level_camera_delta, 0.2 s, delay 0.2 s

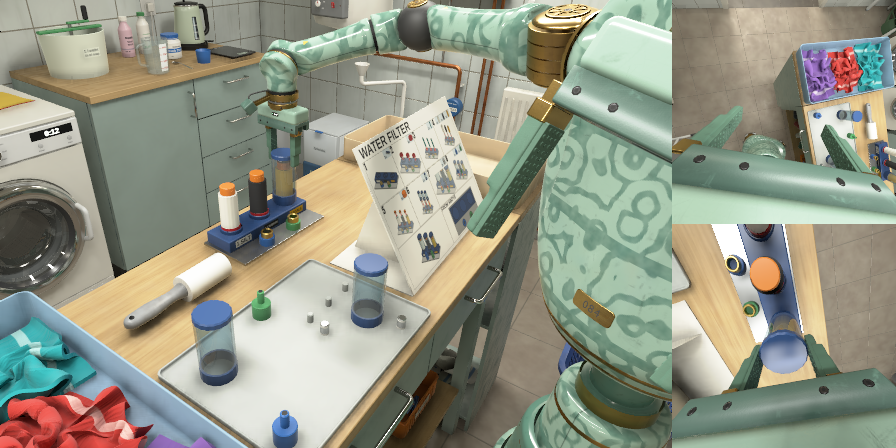R -106 448 1053, 0 100 0, -80 0 60, 56. L 129 155 211, -41 91 -11, -52 -13 85, 110. Base. Camera 598, 1 51 86, 100 -3 0

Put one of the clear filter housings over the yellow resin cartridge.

R500500499501567500495 L500500500
